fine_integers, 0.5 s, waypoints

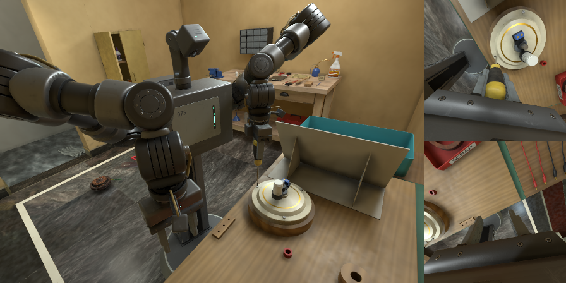R 490 -271 247, 1 0 -100, 0 -100 0, 56. L 349 109 237, 0 0 -100, 90 -43 0, 29. Base. Camera 783 -356 634, -74 47 -48, 57 82 -7
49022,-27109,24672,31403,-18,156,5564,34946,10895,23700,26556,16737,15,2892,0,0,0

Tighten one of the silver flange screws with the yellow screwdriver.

49021,-27105,24669,31405,-18,158,5564,35225,10945,22700,17977,25746,74,0,3,0,-2
